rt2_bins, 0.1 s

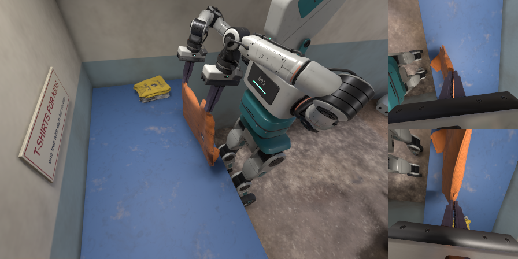R 423 -238 310, 19 0 -98, 98 1 19, 4. L 426 75 395, 18 0 -98, 98 2 18, 5. Base. Camera 678 531 858, -26 -60 -76, -94 32 8

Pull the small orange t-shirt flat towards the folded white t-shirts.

0 137 128 122 128 124 128 255 138 129 122 128 125 128 243 128 128 128
